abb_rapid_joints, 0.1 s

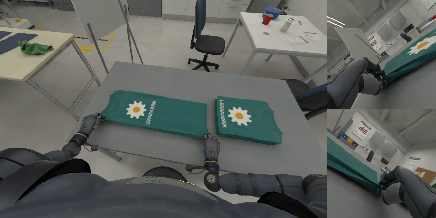R joints 26 47 -106 111 -61 -90 119, 371 -188 825, 67 -3 -74, 74 -4 67, 0, tips 16 43 122, 20 60 126, 4 58 126, -12 51 122, -27 53 109. L joints -35 57 -13 94 -113 -34 166, 401 437 826, 67 -4 -74, -74 4 -67, 1, tips 17 -42 123, 24 -58 126, 4 -58 127, -13 -51 122, -27 -52 109. Torso joints 783. Base. Head 8 57. Camera 119 10 1481, 53 8 -84, 15 -99 0
T_ROB_R: MoveAbsJ [26.0,47.3,-105.6,111.2,-61.4,-89.6,119.3], vmax, fine, tool0;
T_ROB_R: g_MoveTo 0.4;
T_ROB_R: Set_thumb [15.8,43.4,122.4];
T_ROB_R: Set_index [20.2,59.9,126.2];
T_ROB_R: Set_middle [3.9,57.7,125.7];
T_ROB_R: Set_ring [-12.4,51.3,122.2];
T_ROB_R: Set_little [-27.5,53.1,109.1];
T_ROB_L: MoveAbsJ [-35.4,57.3,-12.7,93.6,-113.0,-33.8,166.1], vmax, fine, tool0;
T_ROB_L: g_MoveTo 0.6;
T_ROB_L: Set_thumb [17.4,-42.4,123.2];
T_ROB_L: Set_index [23.8,-57.8,125.8];
T_ROB_L: Set_middle [3.9,-58.2,126.5];
T_ROB_L: Set_ring [-12.8,-50.7,122.1];
T_ROB_L: Set_little [-27.2,-52.4,109.4];
Set_torso [783.1];
Set_base [0.0,0.0,0.0];
Set_head [8.5,57.3];

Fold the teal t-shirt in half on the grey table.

T_ROB_R: MoveAbsJ [25.9,47.1,-105.5,111.1,-61.4,-89.7,119.2], vmax, fine, tool0;
T_ROB_R: g_MoveTo 0.0;
T_ROB_R: Set_thumb [18.3,64.9,111.9];
T_ROB_R: Set_index [20.0,41.5,118.9];
T_ROB_R: Set_middle [4.2,49.1,121.7];
T_ROB_R: Set_ring [-12.4,51.7,122.0];
T_ROB_R: Set_little [-27.4,54.1,109.1];
T_ROB_L: MoveAbsJ [-35.4,57.1,-12.7,93.8,-112.9,-33.7,165.8], vmax, fine, tool0;
T_ROB_L: g_MoveTo 0.0;
T_ROB_L: Set_thumb [18.9,-66.4,111.7];
T_ROB_L: Set_index [19.9,-41.4,119.3];
T_ROB_L: Set_middle [4.2,-47.7,121.5];
T_ROB_L: Set_ring [-12.8,-51.6,122.1];
T_ROB_L: Set_little [-27.6,-53.4,109.4];
